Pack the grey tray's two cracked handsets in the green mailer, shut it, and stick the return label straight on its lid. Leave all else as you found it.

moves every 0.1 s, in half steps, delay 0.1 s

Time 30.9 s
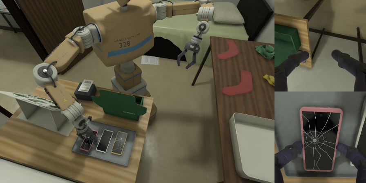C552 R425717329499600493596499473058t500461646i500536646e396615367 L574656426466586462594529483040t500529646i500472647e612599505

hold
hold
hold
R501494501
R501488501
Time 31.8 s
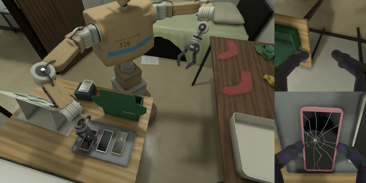C552 R425713329500600493596498473058t500462646i500537646e393612368 L574656426466586462594529483040t500529646i500472647e612599505

R500470503
hold
hold
hold
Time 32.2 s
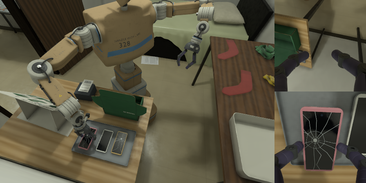C552 R425708329500600493596498472058t500462646i500537646e393611368 L574656426466586462594529483040t500529646i500472647e612599505

R525470508499500499500e510484493
R548444514499500496500e511472494
R558422515499500493500
R555410515499500490500
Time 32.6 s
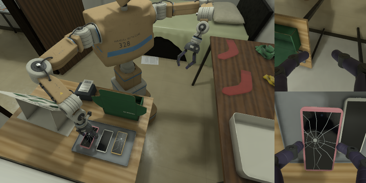C552 R431701331502600492596496473058t500462646i500537646e393607368 L574656426466586462594529483040t500529646i500472647e612599505

R545402517500500492500
R537400517500500494500e507456501
R538396518499500496500e511442503
R540400523499500496500e514434506
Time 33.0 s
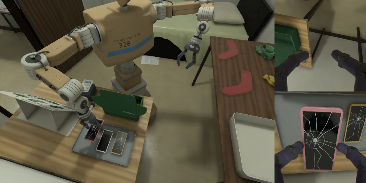C552 R441681334508599491596490473058t500462646i500537646e393597369 L574656426466586462594529483040t500529646i500472647e612599505

R548402528499500496500e527432504
R555406530500500497500e537428506
R559410525e548422508
R561408524e554424511
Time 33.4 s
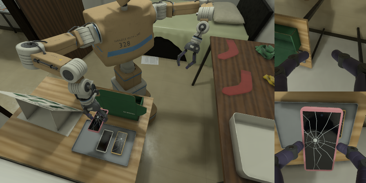C552 R451661339510599489595487473058t500462646i500537646e399582371 L574656426466586462594529483040t500529646i500472647e612599505

R558408527500500500500e552426518
R552412532e547428527
R545416551e538432532
R538426569499500501500e527444532
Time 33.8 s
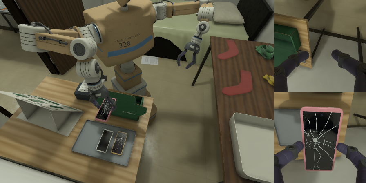C552 R463642345510599489595487473058t500462646i500537646e408567377 L574656426466586462594529483040t500529646i500472647e612599505

R533444586e521456530
R528466596500498503500e517460531
R527482603500498503500e521464530
R527496603500500503500e527472521
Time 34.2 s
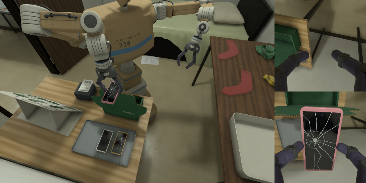C552 R470632364508599487596489473058t500462646i500537646e411558384 L574656426466586462594529483040t500529646i500472647e612599505

R531512602500500503500e540482511
R534528599501498504500e552492498
R533548586
R533566572503500503500
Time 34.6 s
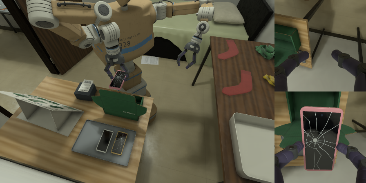C552 R477637385505599486596491474058t500462646i500537646e422555385 L575656426466586462594529483040t500529646i500472647e612599505

R531584554500500503500
R527596532500498503500
R523602514501498501500
R518602499501500501500e578560470
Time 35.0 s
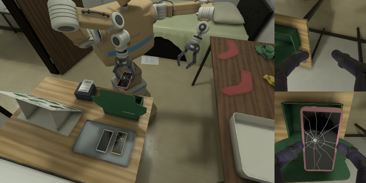C552 R483656394501599485596495474058t500462646i500537646e442562381 L575656426466586462594529483040t500529646i500472647e612599505

R514602486500500503500e569566473
R511602480500498503500e558574473
R507604479499498501500
R504598482499498501500
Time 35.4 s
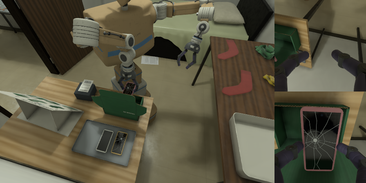C552 R487678391498599486597498474058t500462646i500537646e455577376 L575656426466586462594529483040t500529646i500472647e612599505

R501580484
R500558489497500500500e513568479
R497532494
hold
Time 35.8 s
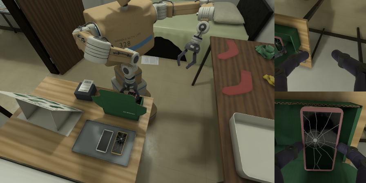C552 R488694388496599485597500474058t500462646i500537646e459590372 L575656426466586462594529483040t500529646i500472647e612599505

hold
hold
hold
hold
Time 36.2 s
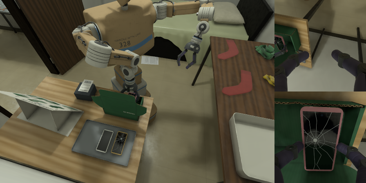C552 R488694387497599484597499474058t500462646i500537646e459590372 L575656426466586462594529483040t500529646i500472647e612599505

R496498501
hold
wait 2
R493524487
R489552477501498499500e482562476
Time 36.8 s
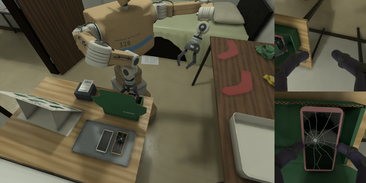C552 R488695387497599484597499474058t500462646i500537646e459592372 L575656426466586462594529483040t500529646i500472647e612599505

R489572480e479590473
R491578492e487592484 Le499502496
R496564499
R499542501
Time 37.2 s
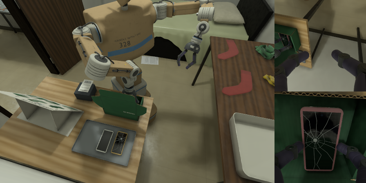C552 R486711384497599485597499475058t500462646i500537646e456609368 L575656426466586462594529483040t500529646i500472647e612599505

R497530503
R496522501
R497510500
hold
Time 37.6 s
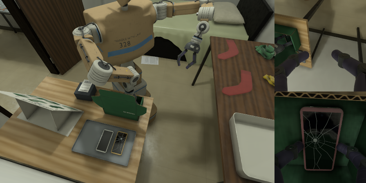C552 R486717384497599485597499475058t500462646i500537646e457613368 L575656426466586462594529483040t500529646i500472647e612599505

hold
Rt500512499i500482497
Rt500504500i500494500
R497498500t500499500i500501500
Rt500497500i500503500
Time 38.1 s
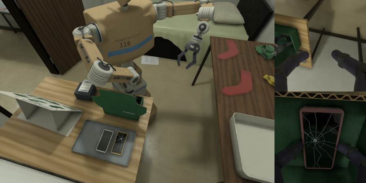C552 R486717384498599485597499475061t500461646i500538647e457613368 L575656426466586462594529483040t500529646i500472647e612599505

Rt500497500i500503500
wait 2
R499498501t500499500
R499492501
R499462501
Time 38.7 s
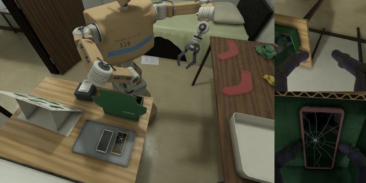C552 R486717384498599485597499475066t500458646i500541647e457613368 L575656426466586462594529483040t500529646i500472647e612599505

R499428504
R499406507
R499396507e490418504
R496392504
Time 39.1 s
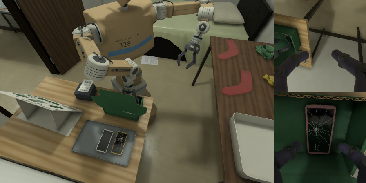C552 R486699385498599485597498475066t500458646i500541647e454599368 L575656426466586462594529483040t500529646i500472647e612599505

R493390499501502501500
R492390494504502501500e463404517
R489392492e458404523
R490390490e453420521
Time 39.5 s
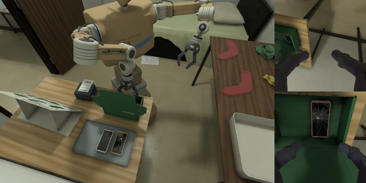C552 R485676384498599486597498475067t500458646i500541647e447579371 L575656426466586462594529483040t500529646i500472647e612599505

R493388487504500501500e452424528
R494390486e456424538
R497390483e459432541
R499392473503500500500e465438547
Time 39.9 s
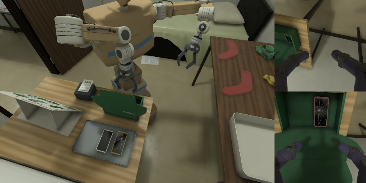C552 R484652380498599487597499475067t500458646i500541647e436563378 L575656426466586462594529483040t500529646i500472647e612599505

R497404460504500501500e473450541
R490422439504500501500
R481450419503500500500
R474488407503502500500
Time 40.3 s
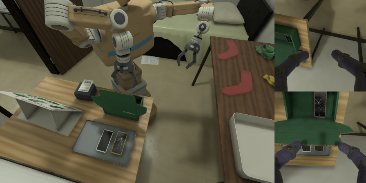C552 R483636368498600491597499475067t500458646i500541647e430556384 L575656426466586462594529483040t500529646i500472647e612599505

R469522404
R467548408500500500500
R470564419
R473580431
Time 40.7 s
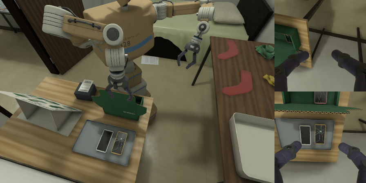C552 R477647347498600493597500474067t500458646i500541647e429563377 L574656426466586462594529483040t500529646i500472647e612599505

R477588443500500500500
R480596452e506568458
R484600459e507574459
R489606469e507580462
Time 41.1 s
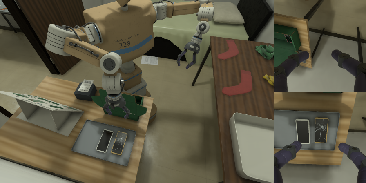C552 R473667337498600494597500474067t500458646i500541647e430577369 L574656426466586462594529483040t500529646i500472647e612599505

R493608476e508584466
R494606483e511586472
R497608489e516584479
R501606493e516584484
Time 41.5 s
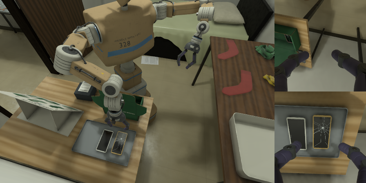C552 R473687333498600494597500474067t500458646i500541647e432594363 L574656426466586462594529483040t500529646i500472647e612599505

R501600496e517580489
R500582497e517568494
R499556499e516544499
R499526501
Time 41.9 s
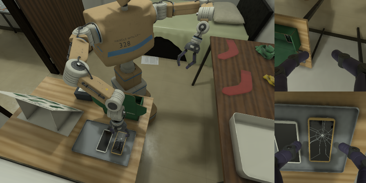C552 R473704332498600494597500474067t500458646i500541647e435607362 L574656426466586462594529483040t500529646i500472647e612599505

R500506503500500500500
hold
hold
R491518480499500499500t500496500i500505500
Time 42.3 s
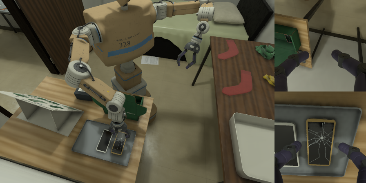C552 R474706332498600494597500474067t500458646i500541647e435607362 L574656426466586462594529483040t500529646i500472647e612599505

R487536459497500497500
R487538465e518544504
R493532482499500499500
R496528496t500499500
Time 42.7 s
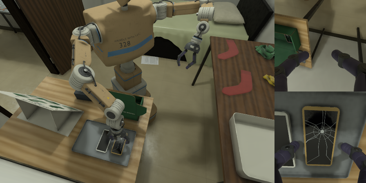C552 R472714325499600493597499474075t500454646i500546647e438615362 L574656426466586462594529483040t500529646i500472647e612599505

R499526501499500499500
R499516501
hold
R497500503
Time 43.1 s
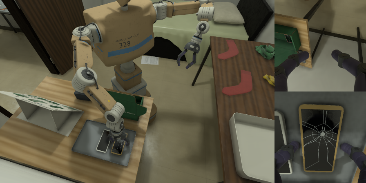C552 R472717324500600493597499474076t500454646i500546647e439618363 L575656426466586462594529483040t500529646i500472647e612599505

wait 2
Rt500506500i500494500
R497498503500500500500t500502500i500497500
Rt500508500i500488499
Rt500514498i500479497
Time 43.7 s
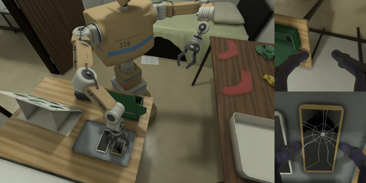C552 R472717324499600493597499474069t500456646i500542646e439618363 L574656426466586462594529483040t500529646i500472647e612599505

Rt500517498i500477496
Rt500518497i500479496
Ri500478496
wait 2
R499492501
R499486501
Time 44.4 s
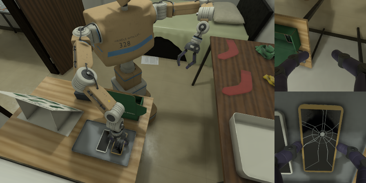C552 R472717324499600493597499474060t500460646i500537646e439617363 L574656426466586462594529483040t500529646i500472647e612599505

R499468501
R501450504500498500500
R517432508500490500500
R534418514500480500500
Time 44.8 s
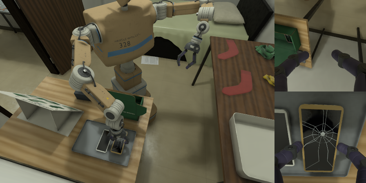C552 R473708325500600493597498477060t500461646i500537646e437611362 L574656426466586462594529483040t500529646i500472647e612599505

R548406517497472500500
R552404515497470500500
R557402514500468500500
R557404514500468500500
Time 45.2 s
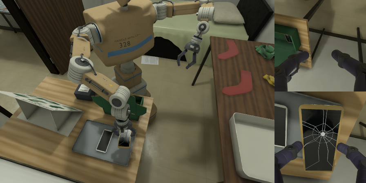C552 R485688327502600491600498499060t500461646i500537646e442599363 L574656426466586462594529483040t500529646i500472647e612599505

R561402513497468500500e555444527
R559406514497470500500e564448532
R564406518500472500500e572456541
R565410522500474500500e576464548
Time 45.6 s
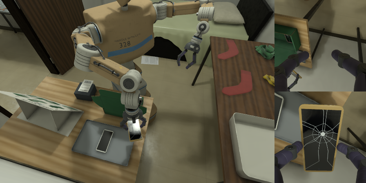C552 R500666331504599491597498524060t500461646i500538646e453587370 L575656426466586462594529483040t500529646i500472647e612599505

R567414527499474499500
R569416535497476500500
R568426548497478500500e569472563
R564436561499478499500
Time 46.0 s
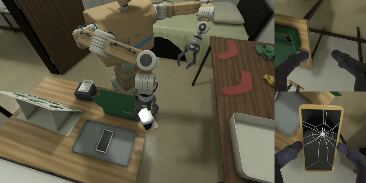C552 R514651337506599490592498539060t500461646i500538646e468580382 L575656426466586462594529483040t500529646i500472647e612599505

R550456581500480500500
R537482596500482500500
R519510600500486500500e473474496
R500530602500488500500e465482482
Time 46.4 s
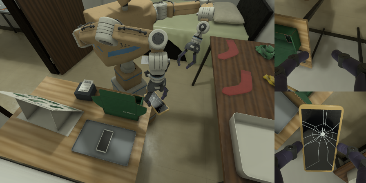C552 R523646356507599490586499551060t500461646i500538646e468573387 L575656426466586462594529483040t500529646i500472647e612599505

R485548598501492499500e466500472
R476560589501494499500
R466568582501496499500
R461572574
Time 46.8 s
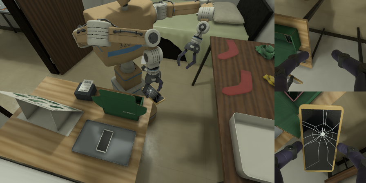C552 R519659376508599490583499555060t500461646i500538646e461575380 L575656426466586462594529483040t500529646i500472647e612599505

R456576572503498500500
R455576568
R456574564500498500500e510538487
R459568561e516536493
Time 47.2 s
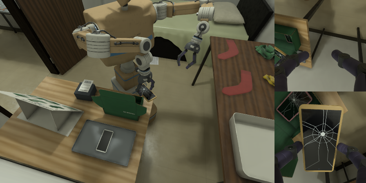C552 R510678392508599490582499557060t500461646i500538646e461584376 L575656426466586462594529483040t500529646i500472647e612599505

R468552550e516534496
R477534531e510526496
R487514513e503512497
Re499502499
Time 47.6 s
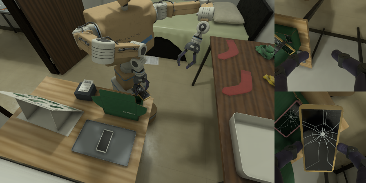C552 R506685397508599490582499557060t500461646i500538646e464589375 L575656426466586462594529483040t500529646i500472647e612599505

hold
hold
hold
B500502494
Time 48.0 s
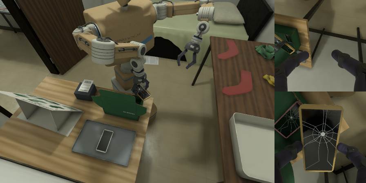C552 R506685397508599490582499557060t500461646i500538646e464589375 L575656426466586462594529483040t500529646i500472647e612599505

B500505485
B501508474
B501512463
R499498501 B501515453
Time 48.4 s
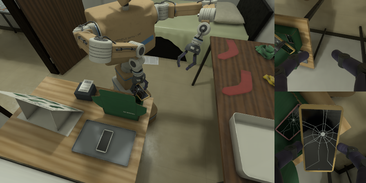C552 R503685397507599490586499550060t500461646i500538646e459589379 L573656421464586464593529476040t500529646i500472647e617599497

B502518446
B502520437
B502522430
B503524425
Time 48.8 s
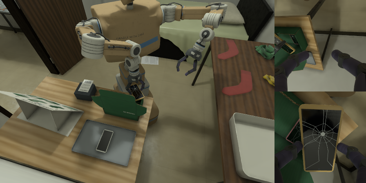C552 R495685398505599489594499534060t500461646i500538646e449589388 L569656409458586472587529460040t500529646i500472647e625599476

B503525423
B503526420
B503527418
B503526419
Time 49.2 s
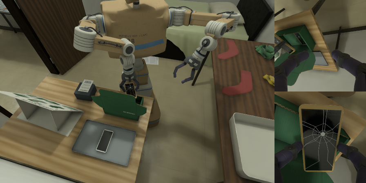C552 R486685401503599488599499511060t500461646i500538646e438589402 L560656394452586483575529440040t500529646i500472647e630599446

B503524424
B503524427
B503522434
B502519441
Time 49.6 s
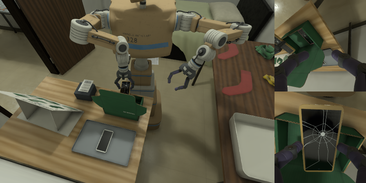C552 R478685406500599487599499489060t500461646i500538646e432589417 L549656383449586493560529426040t500529646i500472647e629599418

B501516449
B501513457
B501510468
B501507479
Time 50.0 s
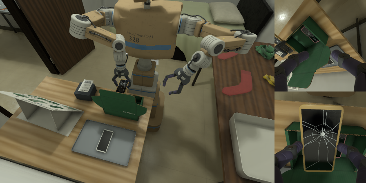C552 R474685410498599487597499476060t500461646i500538646e429589427 L541656378449586500550529418040t500529646i500472647e625599403

B500503491
hold
hold
hold
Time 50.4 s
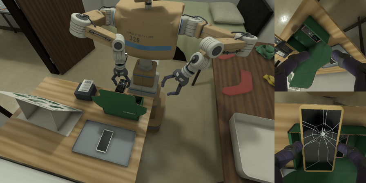C552 R473685410498599488597499475060t500461646i500538646e429589428 L540656377449586501549529418040t500529646i500472647e624599401

hold
R489500472501500499500
R477504443504500499500
R470508428506500497500
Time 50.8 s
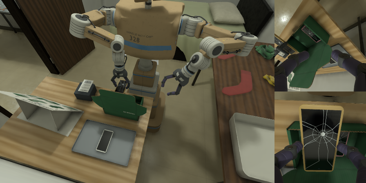C552 R471686404498599489597499475060t500461646i500538646e428590428 L540656377449586500549529418040t500529646i500472647e624599401

R472510427504500499500
R474516438504500499500
R483522455
R489534475
